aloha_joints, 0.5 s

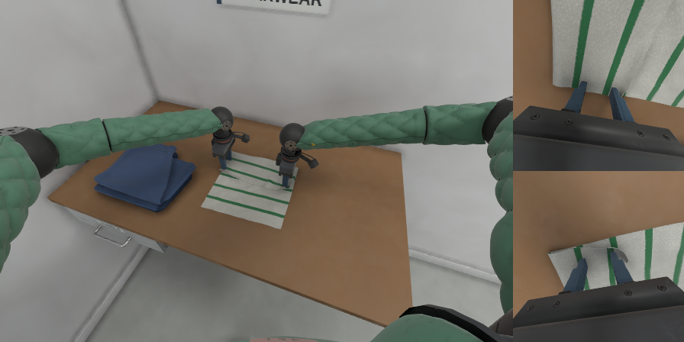R joints 77 50 -104 110 -108 71 3, 683 -229 823, 0 0 -100, -88 48 0, 43. L joints 75 22 -97 85 77 -76 -53, 813 -10 823, 0 0 -100, -88 48 0, 42. Torso joints 755. Base. Head -10 48. Camera 145 -17 1512, 65 -12 -75, -17 -98 0
[1.313, 0.390, -1.701, 1.484, 1.336, -1.323, -0.928, 0.39, 1.346, 0.872, -1.812, 1.924, -1.877, 1.234, 0.049, 0.39, 0.755, 0.000, 0.000, 0.000, -0.175, 0.836]

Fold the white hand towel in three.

[1.299, 0.419, -1.708, 1.529, 1.316, -1.314, -0.908, 0.39, 1.322, 0.896, -1.822, 1.973, -1.916, 1.226, 0.084, 0.39, 0.755, 0.000, 0.000, 0.000, -0.174, 0.836]
